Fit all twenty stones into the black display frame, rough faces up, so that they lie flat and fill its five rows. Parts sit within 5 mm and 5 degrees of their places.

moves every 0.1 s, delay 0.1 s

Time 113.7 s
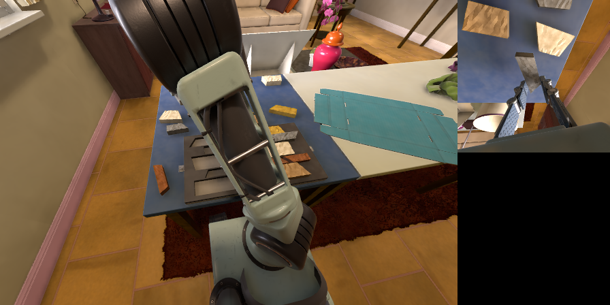C553 R445588397479593529418500442032e486511297

R541499454499476499500
R542499454498475499500
R541499455498476499500
R541499455498476499500
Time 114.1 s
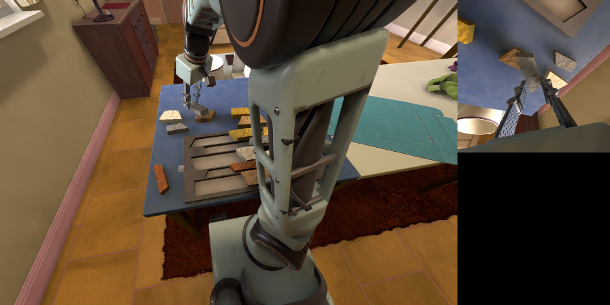C553 R463588377470593520446501416032e508500284

R541498454499475499500
R542499454499475499500
R542499454499475499500
R541499455499476499500e533501475
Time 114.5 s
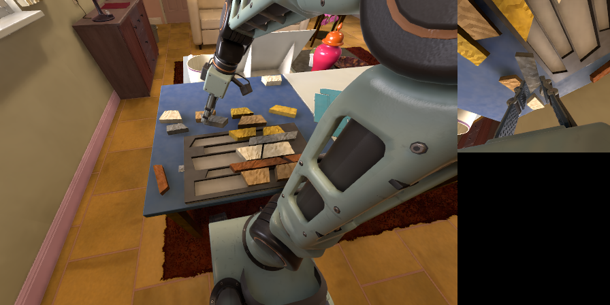C553 R481588356466594508480502402032e525496271

R538500459498478499500e531503478
R533502464498480499500
R524506475499486499500
R514510486499492499500
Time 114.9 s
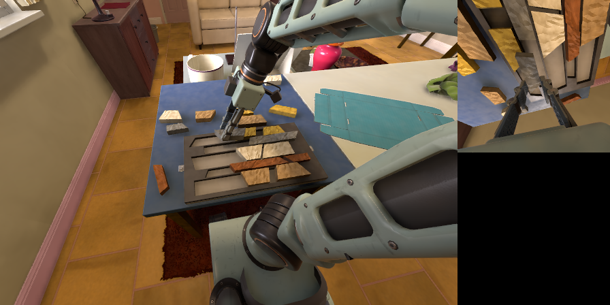C553 R496589339465594497512501401032e539497261

R506509494
R502505499
R501502501500500500500
hold
